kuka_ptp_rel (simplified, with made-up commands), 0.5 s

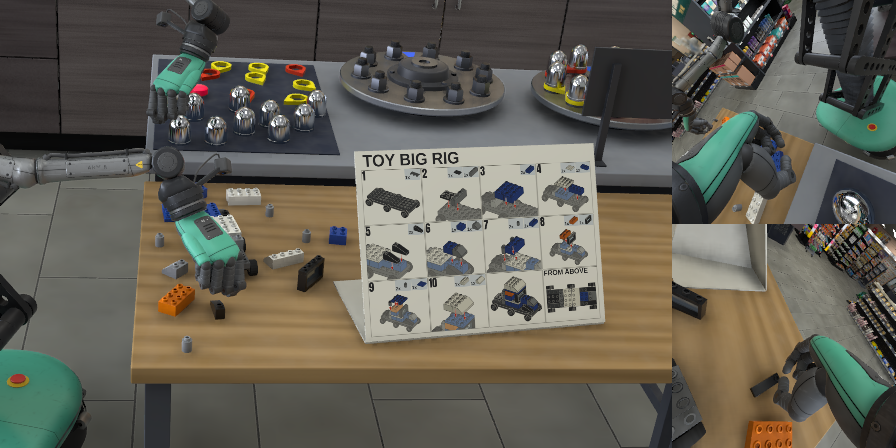R joints 39 20 -28 71 4 -71 51, 628 -265 41, 0 0 -100, 86 -50 0, 0, tips 18 36 105, 19 57 106, 6 43 73, -10 40 65, -22 39 58. L joints 91 61 -107 101 124 -63 -85, 394 191 121, -1 1 -100, 36 93 1, 5, tips 18 -32 106, 18 -61 108, 7 -43 74, -10 -41 66, -22 -39 60. Torso joints 302. Base. Camera 1015 -1747 969, -12 88 -46, 98 18 8

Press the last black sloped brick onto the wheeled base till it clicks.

R: PTP_REL {A1 0.05, A2 -0.67, A3 0.29, A4 -0.90, A5 -1.36, A6 -0.56, A7 2.48}
R: GRIP(4.7)
